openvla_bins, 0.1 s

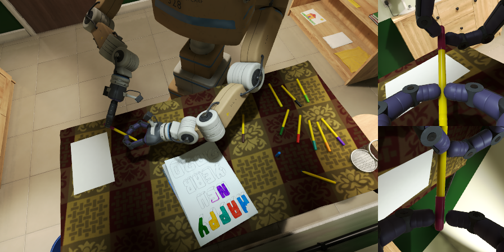R -274 6 693, -28 96 5, 29 13 -95, 10, tips 0 -14 130, 0 12 131. L -221 33 714, -94 8 32, 16 -73 66, 2, tips 0 11 130, 0 -8 132. Camera 734, -6 -45 -89

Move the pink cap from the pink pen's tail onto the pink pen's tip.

128 128 128 128 128 128 5 128 129 128 128 127 128 128 128 128 128 128 128 1 128 128 128 128 128 128
